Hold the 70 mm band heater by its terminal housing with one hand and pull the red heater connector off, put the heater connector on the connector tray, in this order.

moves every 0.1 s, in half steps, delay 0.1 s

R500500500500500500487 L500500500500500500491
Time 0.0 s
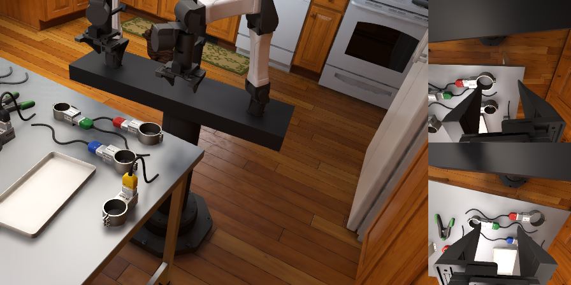C537 R439642529501600500594500466075 L501651512500600499594500466075

R502508496496492498500 L494506499498508504500
R505518489488480493500 L485514496493520512500
R506530484480468492500 L473524492492532520500
R508536480473458489500 L466528492488542525500
R510542479471452486500 L463530491486548529500
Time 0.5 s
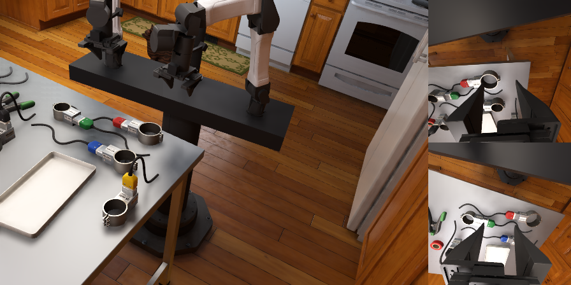C537 R440647526506599490598492484062 L497656510489599496587507450066

R513544479471450486500 L463530491486550529500
R514544478471450486500 L462530490487552531500
R513542479469452487500 L461528488487550531500
R513542479469452487500 L460526491487550531500
R513544479469450487500 L459526493484552530500
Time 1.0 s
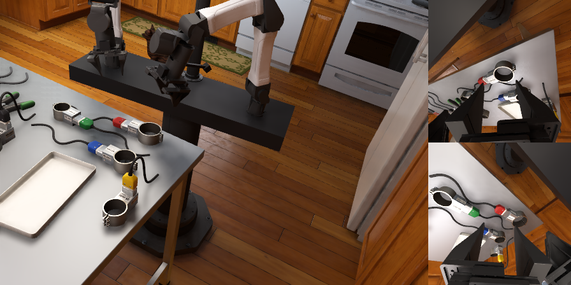C537 R443656521523594474596483523062 L489662508466594494560517422066

R513544479471450486500 L462528494484552530500
R513542479470450484500 L463530491487550531500
R513542479470452484500 L459530493487550531500
R513540479468452485500 L458530492487550531500
R511542481469450487500 L461534492486550529500
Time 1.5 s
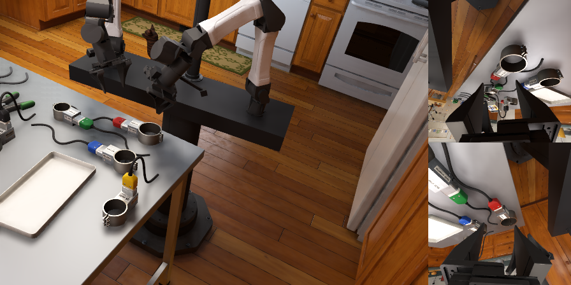C537 R446666516545583466577483562062 L479669506443582503520517403066

R512544482469450487500 L462538494486550529500
R512544485474454486500 L468536495486548526500
R513540487477458487500 L469532494490544524500
R511536488478462488500 L474528493490538521500
R511532491480466492500 L477526494492534520500
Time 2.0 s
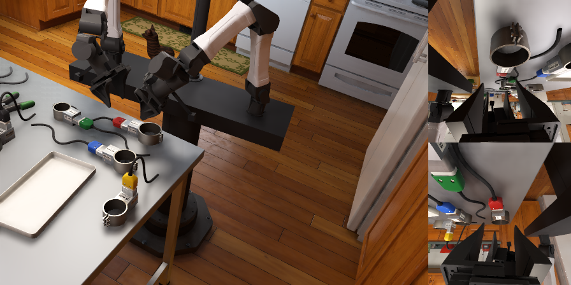C537 R449676512567568471544496590062 L470676505430568520476505403066

R508524494486476493500 L486518497493524514500
L493512500
hold
L501504497
hold
R500508500 L496512501
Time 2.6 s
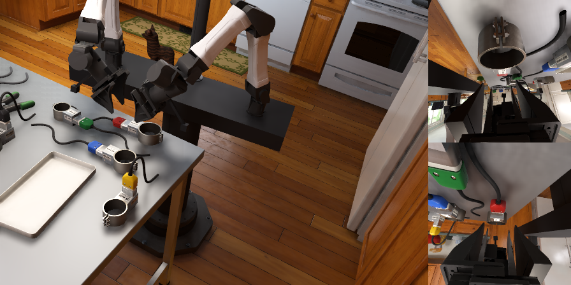C537 R450679511572564473534500594062 L468678504428564525467500406066

R503516498 L491522501502502499500
R508526497 L484532498503502501500
R510534493 L478538500501502502500
R514536493 L472540502
R513538491502498499500 L469540504499504503500
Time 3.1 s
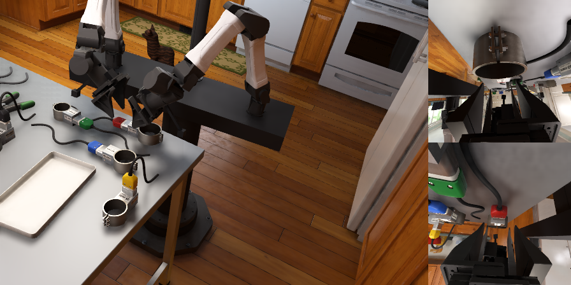C537 R451683510572564473534500594062 L466685504428564527466501406066

R514536493 L473536503
R513536494 L479532502500502500460
R514532496502500499500 L487524502500500500460
R509528496 L491514501500500500460
R506520498 L494506499500500500460
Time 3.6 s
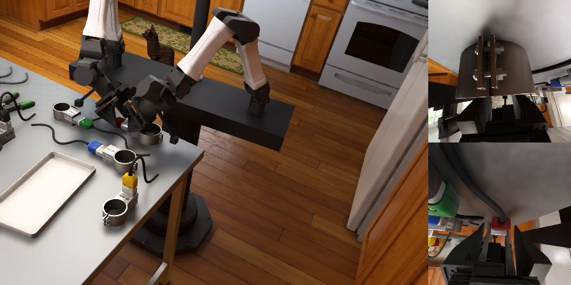C537 R454691507573564474534500594062 L461691505428563528464500407040

L499508498500500500490
R501506502 L498508501500500500490
R501506502502500499460 L498508504499500498490
R501506502502500499460
R502504503500500500460
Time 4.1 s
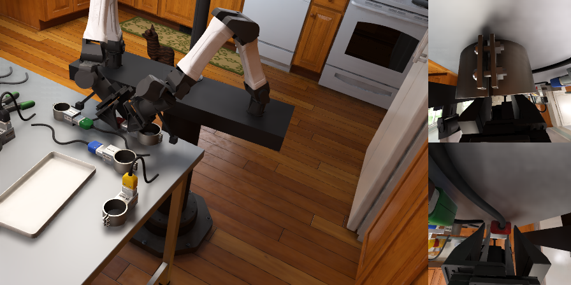C537 R454692507573563474534500594049 L461691505428563528464500407040

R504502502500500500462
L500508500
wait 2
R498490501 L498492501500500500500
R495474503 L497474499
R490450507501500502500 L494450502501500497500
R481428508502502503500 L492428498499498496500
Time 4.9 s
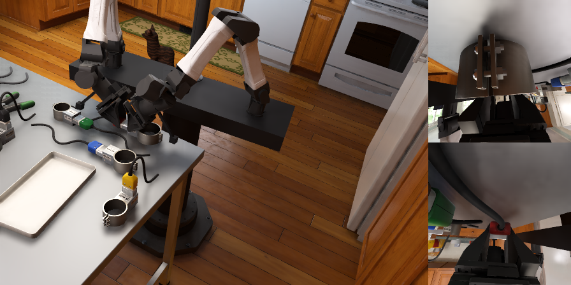C537 R454692508573563474534499594035 L461690505428563529464501407040

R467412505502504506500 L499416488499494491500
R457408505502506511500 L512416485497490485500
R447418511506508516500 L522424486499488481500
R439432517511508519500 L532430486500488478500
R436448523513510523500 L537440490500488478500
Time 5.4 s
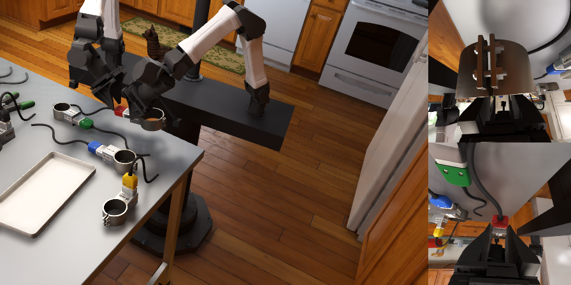C537 R446673510567570475538497592019 L465677505438574526470508405040

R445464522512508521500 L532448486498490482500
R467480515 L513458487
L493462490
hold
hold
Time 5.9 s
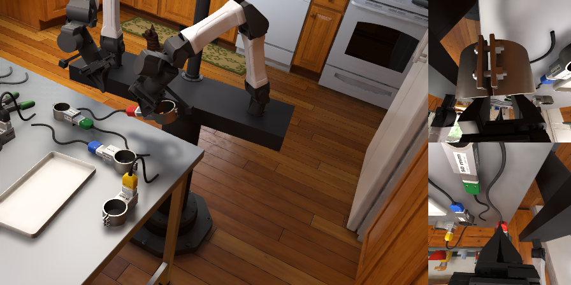C537 R437667514558578477542495590000 L472673504448582524476513404040

R500496500500500500540 L498498501500500500500
R502480499499500498540 L486488504500502507500
R503458498498500497540 L469470501497504517500
R507434496495498496540 L445444503496506529500
R506418494494498494524 L431428508495510535500
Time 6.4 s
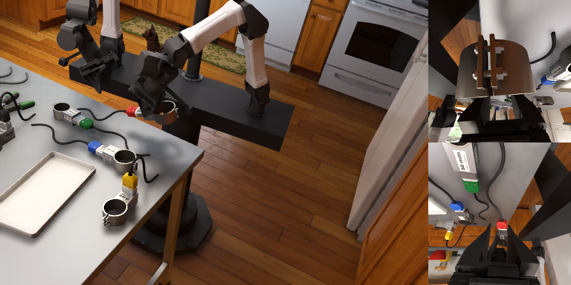C537 R438665514559578478542494591042 L472673505448582525475513404040

R508410494493496493500 L422416509495512539500
R513410494493494490500 L421410507493510541500
R516432494490494485500 L430412506495510539500
R519456492488492482500 L440420507495508535500
R517482493488492482500 L456436503495506528500
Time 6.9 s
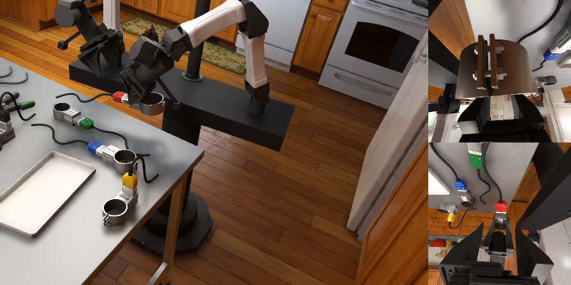C537 R440646513565572476539496592066 L460664507435571527467506406040

R516490492487492484500 L469448501
hold
R506498498
hold
hold
R504510499498500497500
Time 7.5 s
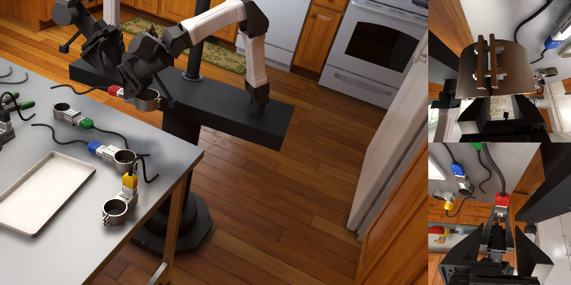C537 R443644511572564474534499594066 L457661508432568527465503406040

R511522498 L478456500
R513536498499500496500
R516540499499498496500
R516544499501498494500
R515546497501498494500
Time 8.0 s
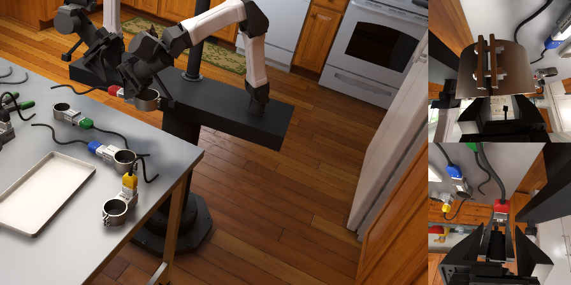C537 R446652511574562474533499594066 L457661508432568527465503406040

R517550496501498494500
R517550496501498494500
R516544499501498494500
R513536501
R511522502
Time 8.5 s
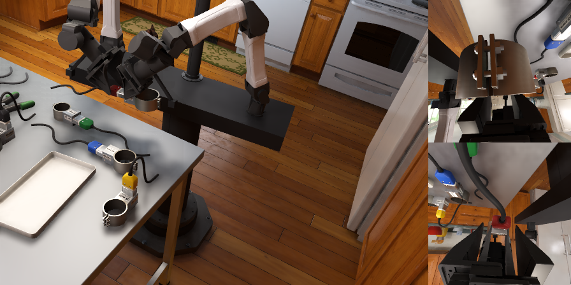C537 R449662510577559475532498595066 L457661508432568527465503406040

R507512503501500497500
hold
R504504502502500499460
R504502502502500499460
R501502502502500499460
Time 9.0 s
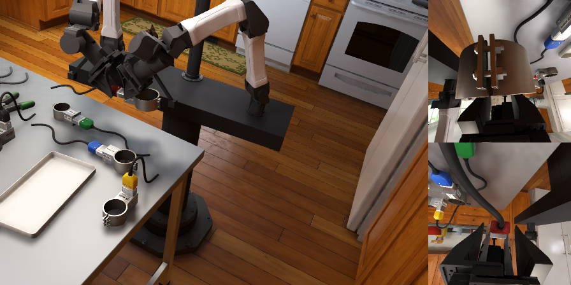C537 R449663510577559475532498595042 L457661508432568527465503406040

R501502502502498499460
R501502502502500499490
R504502502502498499490
R501502502500500500490
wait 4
R489508502502502503500 L496470493498500508500
R477514506506506508500 L513482487499496498500
R467520512509508513500 L532498486499492488500
R453530517512512521500 L554516480500488478500
R439538524518516527500 L579532474501484466500
R422546531522520533500 L605548470503480455500
R406552539527522540500 L632558467504474442500
R388560549531526549500 L661568467505470429500
R373566559537530555500 L692574467506466416500
R358574569541532561500 L722582469509464402500
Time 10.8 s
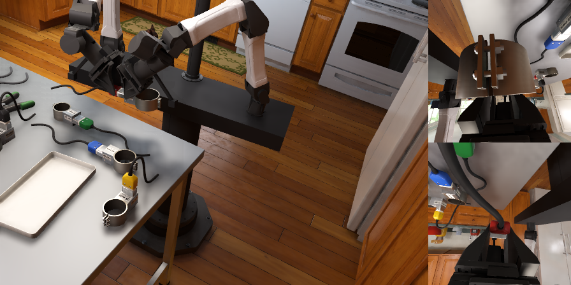C537 R448663510576560475533497594035 L459662507433570526467504406040

R345580577546534568500 L750588470509462391500
R335582584549538573500 L770592468510458382500
R333578581549538573500 L770590468510458382500
R400544560533520545500
hold
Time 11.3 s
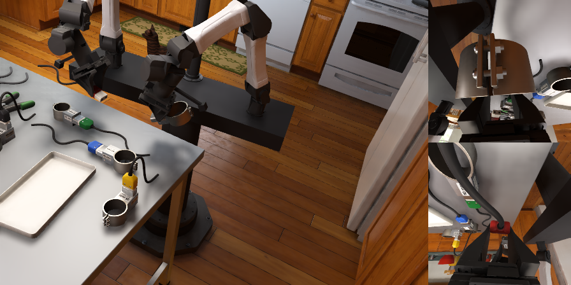C537 R428673519553582477551492586035 L490675500467592521491519402040

R491506516
hold
hold
hold
R498500487501504502500 L485490503496504508500
R498500468498508501500 L467494505495506518500
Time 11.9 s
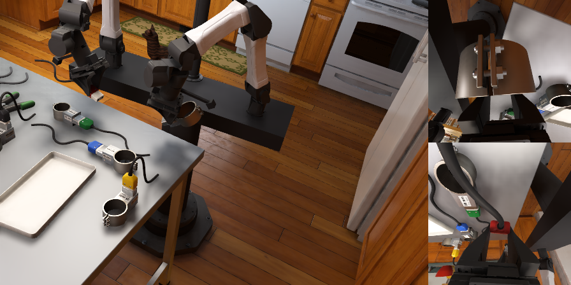C537 R427674521549585480551491586035 L493676502474594522492521403040

R493498442496512501500 L448500506496510529500
R492496426494516502500 L438504505497512536500
R495494414493518500500 L433508504495512539500
R500494411493518500500 L430508503495512539500
R500494411493518500500 L428510505495512539500
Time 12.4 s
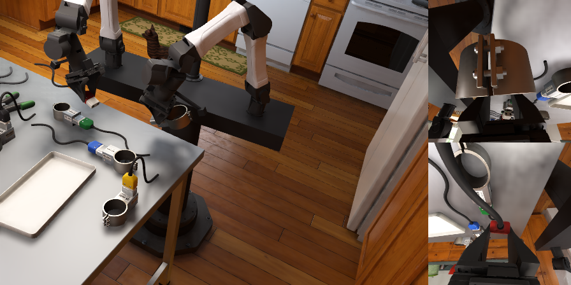C537 R426674507547584472560492580035 L481679503454586523480515403040

R498494410492520498500 L424510505496514541500
R498494410492520498500 L425512507496514541500
R498494410492520498500 L431516508496514541500
R499492409492518498500 L441516506496512534500
R498492407492520498500 L452518503496510527500
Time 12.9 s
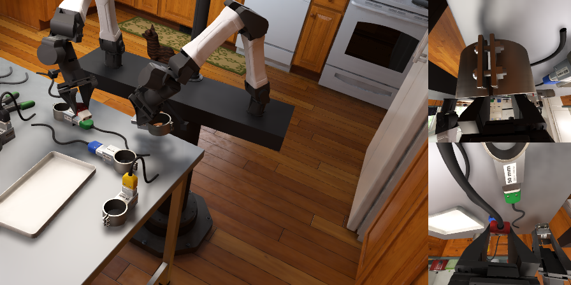C537 R426674487542582462572495569035 L466684505434570526468505405040

R496494404492520498500 L465520502498506518500
R498496403492520498500 L478522503
R498496403492518498500 L486520500498504508500
R500494406489518498500 L488516501498504508526
R499496409489518498500 L488506501
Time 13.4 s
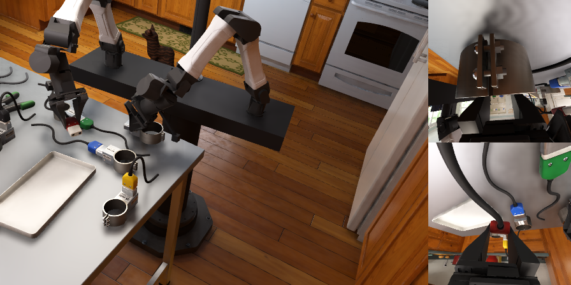C537 R425674466537580452582497557035 L462691505429565527465501406040

R500500411492520498500
R503512411492520498500
R504522416492518498500 L502504506
R502530424492516498500 L505486504
R499532431492514498500 L511462505
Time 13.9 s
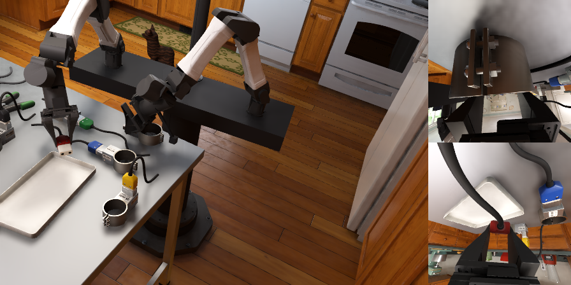C537 R425677450530577443589498545035 L460691505427563527465499406066

R500528442492512498500 L517430503
R499522452493508500500 L522404497
R502510467 L532396490
R501500480496502501500 L541404489
L545424492
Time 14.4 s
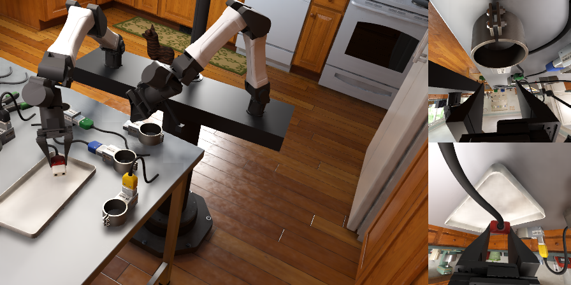C537 R424684439526575439593499538035 L466676505428564528464500407066

L539440493500500500500
L524462496
hold
hold
hold
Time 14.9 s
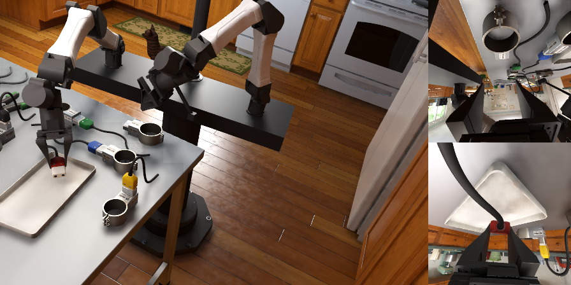C537 R424685438525575439593499537035 L473665503428564528464501407066

R503502483
R504512478496500501500
R503522472
R503526472494500499500
R503524469493500500500
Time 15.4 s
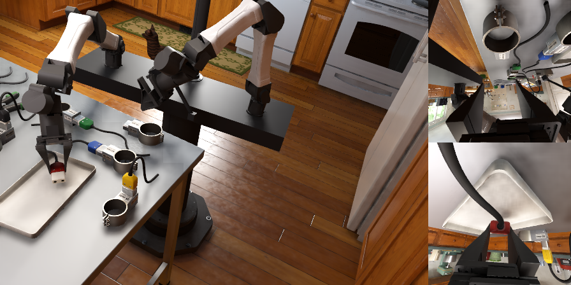C537 R424689436525575439593499537035 L473665503428564528464501407066

R504518473494500502517
R502506477
hold
hold
hold
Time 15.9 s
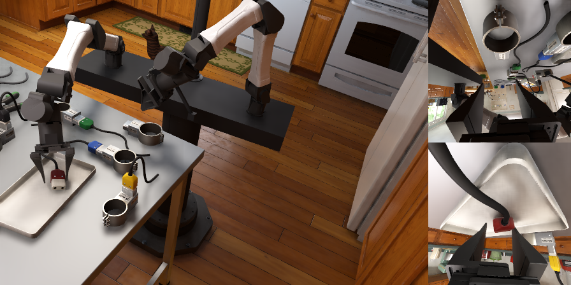C537 R424691431525573436593501537052 L473665503428564528464501407066

R504506499
R504502499
R501486502
R498462508
R499430517
R496404527
R491394537
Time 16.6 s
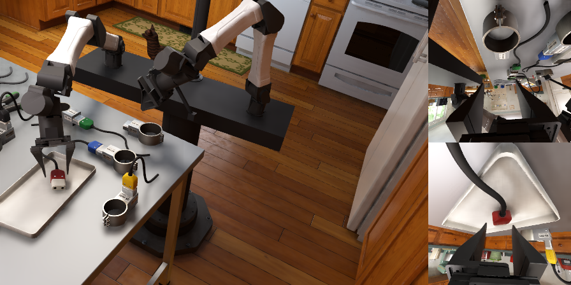C537 R424685434525574437593501537052 L473665503428564528464501407066

R486398548
R483416547
R486438543
R492466527502500499500
hold
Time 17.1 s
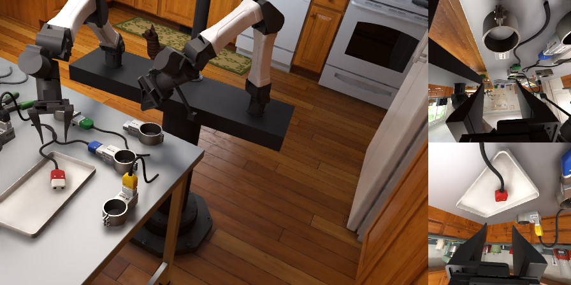C537 R421665443525573436593501537052 L473665503428564528464501407066

hold
hold
hold
hold
hold
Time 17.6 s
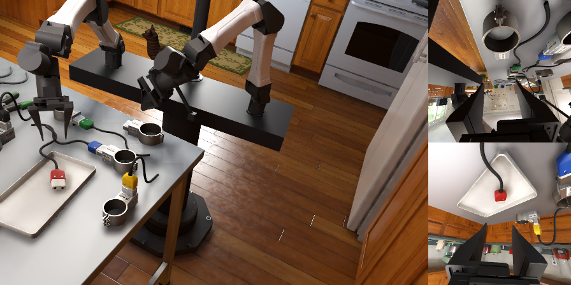C537 R421665443525573436593501537052 L473665503428564528464501407066

hold
hold
hold
hold
hold
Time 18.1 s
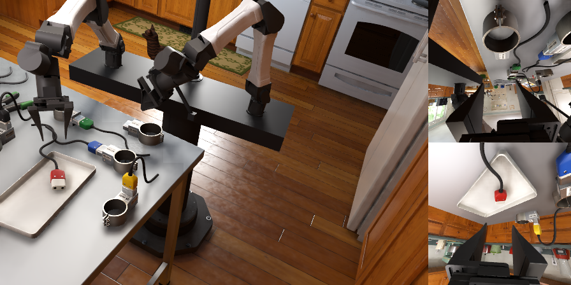C537 R421665443525573436593501537052 L473665503428564528464501407066

done
